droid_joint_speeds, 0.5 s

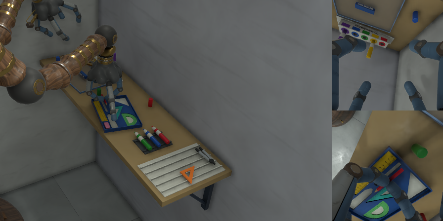R joints -7 29 -33 71 15 -95 43, 659 62 796, 0 0 -100, 100 -8 0, 0, tips 0 -10 162, 137 0 165, 0 10 163, -137 0 164. L joints -69 36 109 130 -13 -84 -68, 592 394 973, 56 17 -81, -82 26 -51, 115, tips 0 67 179, 67 0 179, 0 -67 179, -67 0 179. Torso joints 475. Camera 152 -1278 1770, 42 70 -57, 89 -44 11

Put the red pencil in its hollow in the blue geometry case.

[-0.01, 0.00, 0.00, -0.04, 0.00, 0.04, 0.00, 1.00, 0.000, 0.000, 0.000, 0.000, 0.000, 0.000, 0.000, 0.000, 0.000, 0.000, 0.000, 0.000, 0.00, 0.00, 0.00, 0.00, 0.00, 0.00, 0.00, 0.41, 0.000, 0.000, 0.000, 0.000, 0.000, 0.000, 0.000, 0.000, 0.000, 0.000, 0.000, 0.000, 0.000]
